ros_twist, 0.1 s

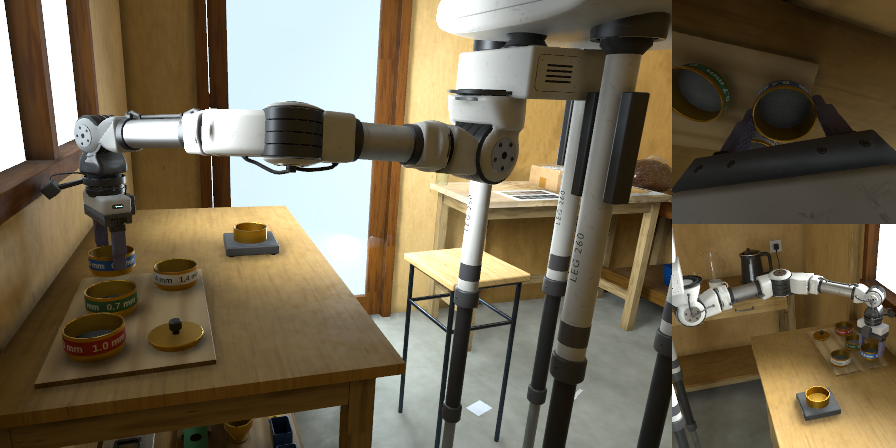R 879 -201 60, 1 0 -100, 38 -92 0, 77. Base. Camera 792 731 370, -34 -90 -27, -94 35 3

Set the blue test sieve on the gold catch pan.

twist: {linear: {x: -0.173, y: -0.100, z: 0.090}, angular: {x: 0.00, y: 0.00, z: 0.00}}
gripper: {position: 0.066}
cmd_vel: {linear: {x: 0.000, y: 0.000}, angular: {z: 0.00}}
